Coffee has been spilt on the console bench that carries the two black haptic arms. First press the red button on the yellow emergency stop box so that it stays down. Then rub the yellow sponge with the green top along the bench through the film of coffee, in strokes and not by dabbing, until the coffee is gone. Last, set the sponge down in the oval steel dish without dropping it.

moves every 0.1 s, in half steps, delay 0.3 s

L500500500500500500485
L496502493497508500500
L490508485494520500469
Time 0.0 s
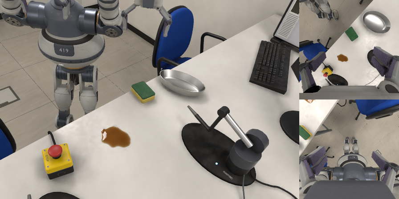C545 R426601441500600500400500503120e380577477 L509601430500600500600500497120e471574476

L481514471493534499500
L470520459490544499467
L461526445487554496500
L455532434483562495481
L451534427481570494500
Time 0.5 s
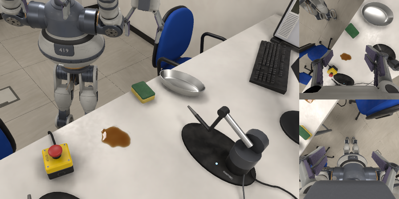C545 R426601441500600500400500503120e380577477 L507602427500600497599500484089e470574476

L446536423480574492480e479506494
L446538420478580488500
L445538418477586484480
L445538418474590478500
L445538421472590477480
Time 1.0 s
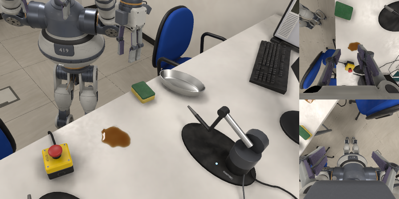C545 R426601441500600500400500503120e380577477 L496610411499599484576490436048e466575475

L445538421471592473500e490504493
L446536420472590468483
L445538418470590464500
L446536420472588463500
L446538423470584461500
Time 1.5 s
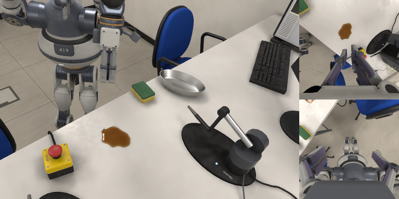C545 R426601441500600500400500503120e380577477 L481621389497593464500464407009e463576474

L446538420470582459500
L446542420472576457500
L446542420472572457500e521526460
L446542423472566457500e534528458
Re498502496 L449540425473560459500e534536455
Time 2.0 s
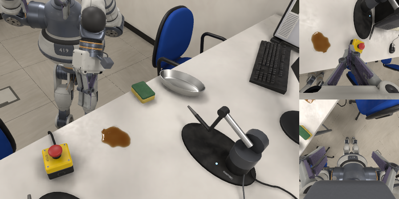C545 R426601441500600500400500503120e380577477 L469629371495585448434458438000e464580468

L454538432475554463500e524540457
L461528442476546467500e519536465
L472528457481538471500e517532472
L480520468485530475500e518526478
L491512481488520483500
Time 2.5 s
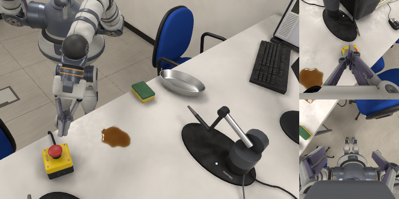C545 R426601441500600500400500503120e380578477 L457640352492576435402482491000e469589457

hold
L499502499
L500500500500500500500
hold
hold
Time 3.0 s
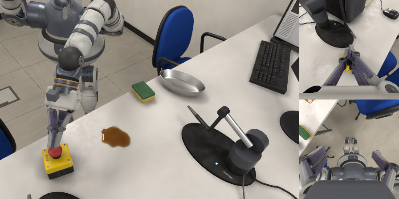C545 R426601441500600500400500503120e380578477 L452644345489570429401500515000e472594452

hold
L500504500
L500508500
L500510500e508504497
L500508500e510504495
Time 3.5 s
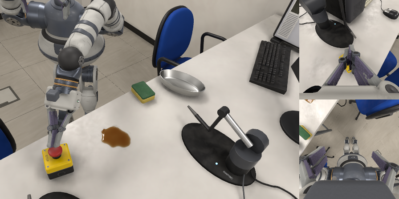C545 R426601441500600500400500503120e380578477 L452644345489570429401500515000e472594452

L500508500e510504495
L499512501
L499510501
L500508500
L500508500e508504497
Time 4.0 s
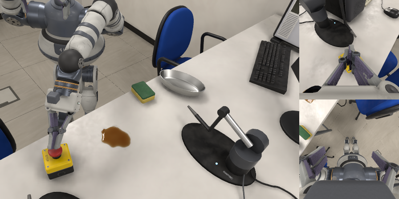C545 R426601441500600500400500503120e380578477 L452646346490570429401500515000e474595451

L500510500e510506495
L500514500e510506495
L500518500e507506496
L500520500e505508491
L500524500e505508494
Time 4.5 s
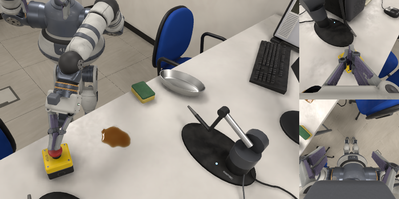C545 R426601441500600500400500503120e380578477 L452648346490569429401500515000e475595451

L500526500e504508493
L500526500e504508493
R501500499 L500502497500500500510
R500502497 L500500497500500500505
hold
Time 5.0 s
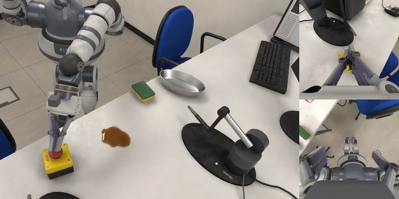C545 R426601441500600500400500503120e380578477 L452650346489569428401500515000e476596450

hold
L500502500
hold
L503484506
L506464511
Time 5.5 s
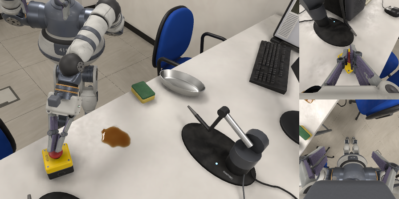C545 R426601441500600500400500503120e380578477 L452650345489569428401500515001e476596450

L514444524500496500500
L523438540503492500500
L536454564507488498500
L550478582508484500520
L557502594511482500500
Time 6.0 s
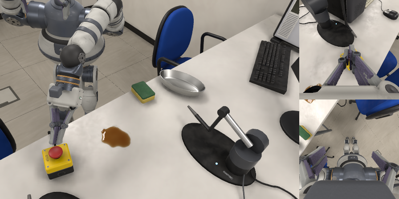C545 R426601441500600500400500503120e380578477 L454642349491569428401500513000e477593453

L560514600511480500540
L560520600513480501500
L560522600513478501540
L551522589514480499540e543480554
L539518569511484500533e592504528
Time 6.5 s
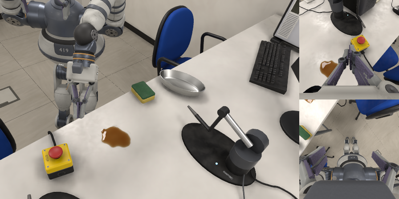C545 R426601441500600500400500503120e380578477 L466639370500573432400500499001e481578470

L533512553508486500500e619524513
L533506544507488501540e611534507
L536514558510486501500e613548507
L547516576510482501540e624564514
L557518591510478501533e628580521
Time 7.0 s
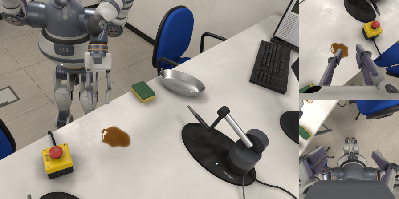C545 R426601441500600500400500503120e380577477 L477642389509578438401499485041e495574483

L561518595511476502534e614588524
L560522597513476504500e594592522
L559522598513476504500e586598528
L560520600511476502500e573600530
L560526600513476504500e560602529
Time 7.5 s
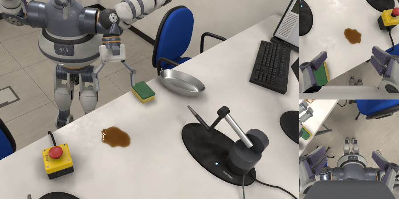C545 R426601441500600500400500503120e380577477 L489646409516583446405499470120e524590488

L557526591513478504500e545596528
L551524586511478502500e535590527
L542522572513480501500e525570518
L532518554511482502500e512546511
L520510532510486501500e504522504
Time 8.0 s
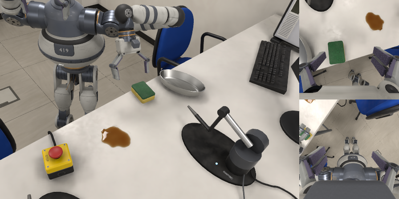C545 R426601441500600500400500503120e380578477 L502651431521587455411497455120e543617496

L509506514
hold
hold
hold
hold
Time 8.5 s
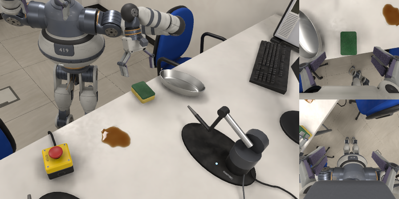C545 R426601441500600500400500503120e380578476 L508654443524590463417499444120e546629499

hold
L500502500
L501504499
L500504497
hold
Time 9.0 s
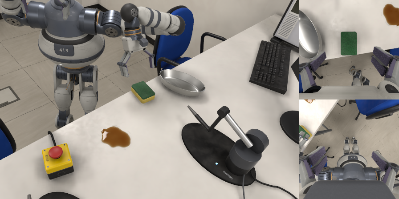C545 R426601441500600500400500503120e380578477 L509654443524590464417500444120e546628499

hold
hold
L507512493500500500492
L514526483500500500483
L519542474
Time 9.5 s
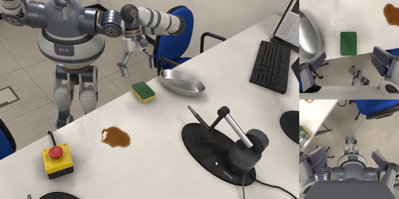C545 R426601441500600500400500503120e380578477 L509655442524590464417500444120e546628499

L522552471500502500476
L518552475
L512542484497500500460
L507530490497500500472
L504524493
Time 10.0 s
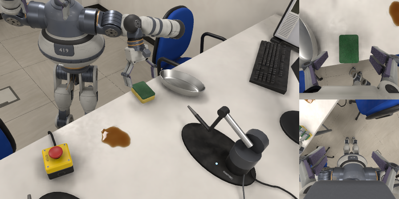C545 R426601441500600500400500503120e380578477 L512663437524590464417500444102e547633500

L501514496
hold
hold
L500500500500500500470
hold
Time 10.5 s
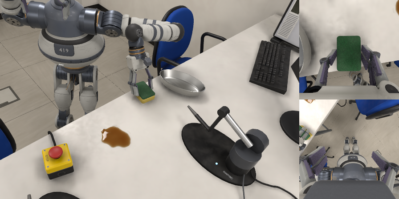C545 R426601441500600500400500503120e380578477 L514670435524590464417499444068e547637501

hold
hold
hold
hold
R501498501 L500494494
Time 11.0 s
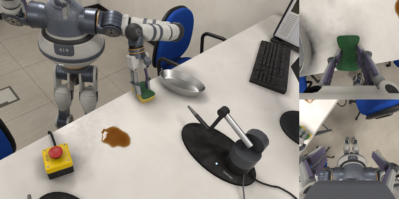C545 R426601441500600500400500503120e380578477 L514669435524590463417499444041e547637501

L498478485
L495464465e490450469
Re501500499 L490458444500498500500e484438452
L485468423e475436441
L481482406500498500500e468438432
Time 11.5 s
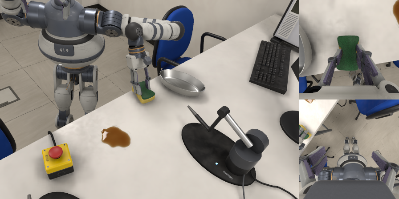C545 R426601441500600500400500503120e380578477 L513667433524590464417499444040e547635500

L481498400e462440432
L481506397
L484510406497498500500
L486512421
L489514441
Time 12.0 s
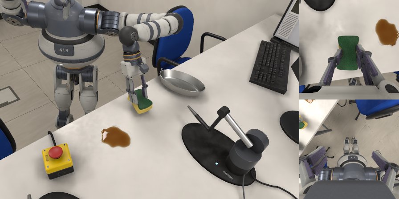C545 R426601441500600500400500503120e380578477 L509662412525591466418501443040e540619484

L494512459
L498508479
L500502492497500500500
hold
hold
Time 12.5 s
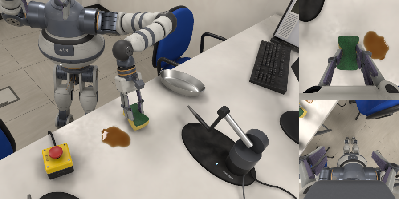C545 R426601441500600500400500503120e380578477 L507665396525591466419500442040e531612472

hold
hold
hold
L500498503
hold
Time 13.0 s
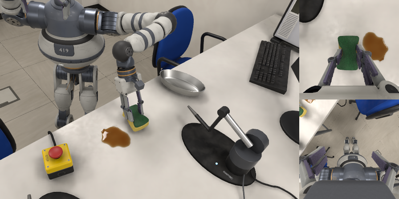C545 R426601441500600500400500503120e380578477 L507665395525590465419500442040e531612471

hold
hold
L494518495
L487534488
L468536476
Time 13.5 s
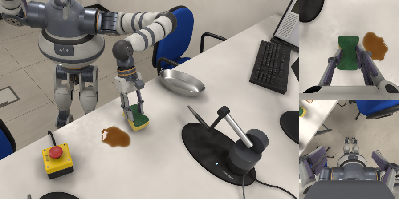C545 R426601441500600500400500503120e380578477 L507665396525590465419500442040e531612471

L451524465
L433514451e447496442
L419510441
L410506435
L411504437
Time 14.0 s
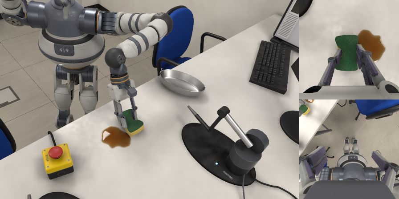C545 R426601441500600500400500503120e380578477 L501670392526590465419500441040e526612466

L426504439
L447504445
L493504475
L540504507e539508517
L575502537e576504541
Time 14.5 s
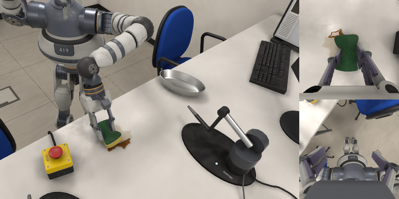C545 R426601441500600500400500503120e380578477 L481670376526590466419501441041e507611451

L590504551e585504555
L590506551e576506554
L573504536e554508542
L528508499e509506505
L482504464e464502469
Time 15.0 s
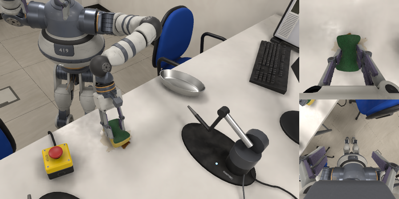C545 R426601441500600500400500503120e380578476 L490670380525590464418499442041e515612455

L441504440e429500442
L421506432e414504437
L423506433e412510442
L438502440e425514457
L483502468
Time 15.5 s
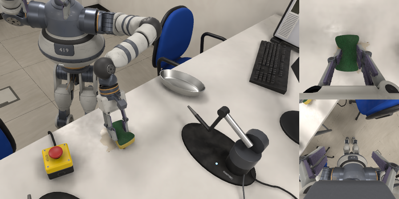C545 R426601441500600500400500503120e380578477 L492671376525590465419500441041e515612455

L527506498
L556504522
L568504536
L572506548
L574506553
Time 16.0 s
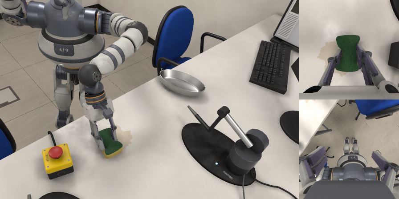C545 R426601441500600500400500503120e380578477 L486670368525590465419500442041e503614447

L573506551e568508550
L573504551e563510550
L567492549e554510548
L560476547
L547456546
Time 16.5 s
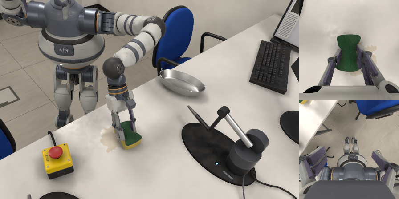C545 R426601441500600500400500503120e380578477 L501670378525590463418499442041e519613458

L536440544
L524444536
L517458526
L509478514
hold
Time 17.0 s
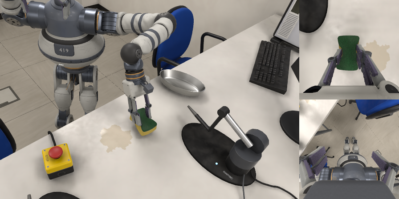C545 R426601441500600500400500503120e380578477 L514661390525590464419499442040e530613470

hold
hold
hold
Le506516497
Le507526493
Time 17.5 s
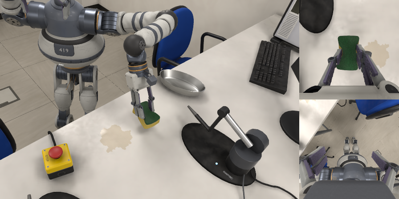C545 R426601441500600500400500503120e380578477 L516657393525590465419500442040e532612473

Le507530490
Le507530493
L507500510500496500500
L518494522500490500500
L531488543500486500500
